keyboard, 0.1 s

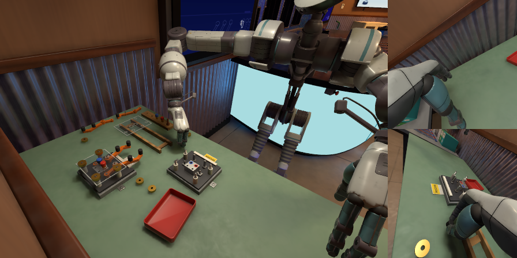R -34 574 731, 1 100 0, 20 0 -98, 3, tips 22 40 153, 24 73 155, 9 54 91. L 311 359 222, -1 100 0, 55 1 84, 119, tips 21 14 152, 30 -130 154, 6 -130 154. Base. Camera 600, 2 56 83, 100 -4 0

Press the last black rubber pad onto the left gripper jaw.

R> x3 thumb 0 2 0 index 0 -1 0 middle 0 0 -2
